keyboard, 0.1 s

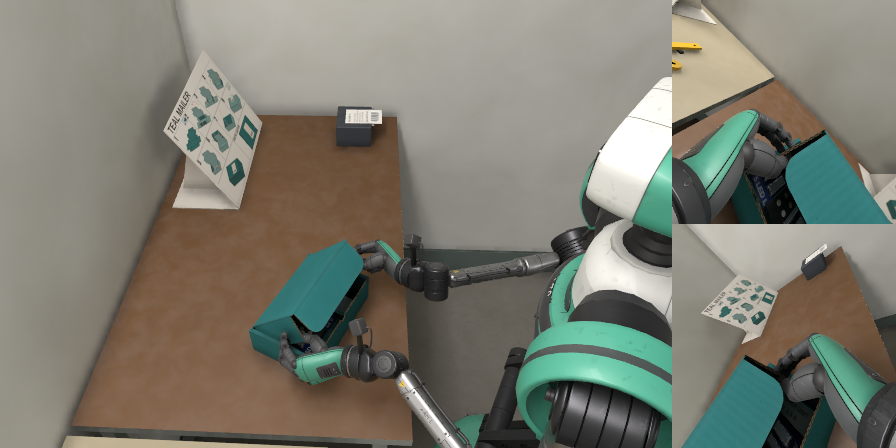R 6 915 798, -96 29 3, 7 16 98, 1, tips 14 40 123, 23 55 126, 7 57 125, -10 43 56, -22 42 51. L -108 920 598, -53 29 80, 80 -16 58, 1, tips 13 -40 123, 26 -55 125, 5 -57 125, -10 -43 56, -22 -42 51. Base. Camera 1028, -1 71 71, 100 2 0

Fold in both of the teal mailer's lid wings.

R> a1 f1 x1 thumb -1 -1 0 index 0 -1 -1 L> x1
